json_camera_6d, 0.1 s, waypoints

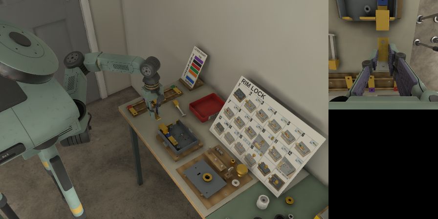R -44 13 1419, 6 77 64, -84 38 -39, 21. Base. Camera 1106, -1 -70 -72
{"arm": {"position": [-0.044, 0.013, 1.419], "rotation": [0.543, 0.511, -0.666, -0.838, 0.383, -0.388], "gripper": 0.021}, "base": [0.000, 0.000, 0.000]}

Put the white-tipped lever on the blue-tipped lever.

{"arm": {"position": [0.016, 0.063, 1.355], "rotation": [0.547, 0.506, -0.667, -0.833, 0.404, -0.377], "gripper": 0.012}, "base": [0.000, 0.000, 0.000]}
